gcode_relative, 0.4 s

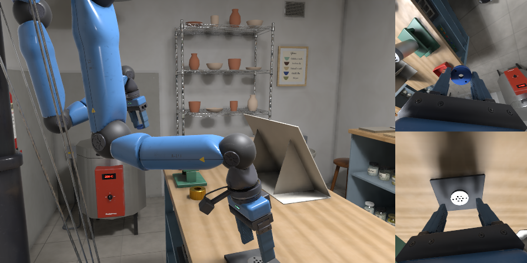R 245 -565 59, 23 -9 -97, 38 93 0, 68. L 467 184 228, 28 -2 -96, -20 98 -8, 46. Base. Camera -271 -897 414, 70 70 -17, 70 -71 -1

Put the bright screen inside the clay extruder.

T1 G91 G1 X-0.2 Y-0.9 Z-1.0 A0.0 B0.0 C-8.0 S68.4
T2 G91 G1 X0.0 Y0.0 Z0.0 A0.0 B0.0 C0.0 S36.3
